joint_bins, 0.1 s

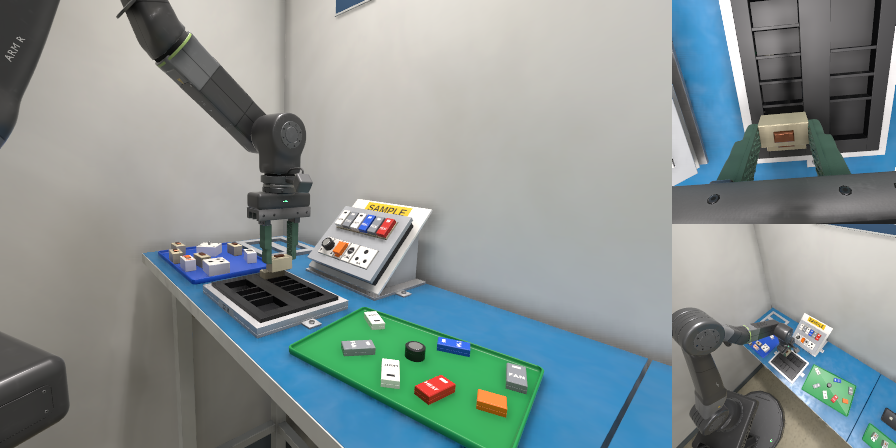R joints 21 38 90 0 52 95, 486 -231 71, 0 0 -100, -90 43 0, 43. Torso joints 453. Camera -59 -587 248, 90 40 -17, 41 -91 4

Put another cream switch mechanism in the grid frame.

128 130 129 128 125 128 77 128
